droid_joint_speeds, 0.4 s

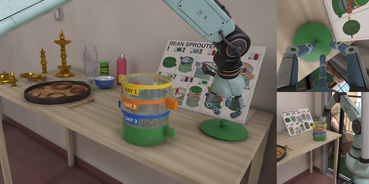R joints 43 49 69 34 37 4, 556 -450 79, 46 -8 -89, 29 -93 23, 38, tips 0 -27 147, 24 13 147, -23 13 147. Torso joints 279. Base. Camera -176 -416 341, 90 33 -30, 35 -94 2

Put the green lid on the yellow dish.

[-0.01, 0.06, 0.02, 0.08, -0.10, -0.06, 0.73, 0.000, 0.000, 0.000, 0.000, 0.000, 0.000, 0.000, 0.000, 0.000, 0.000, 0.000, 0.000, 0.000]
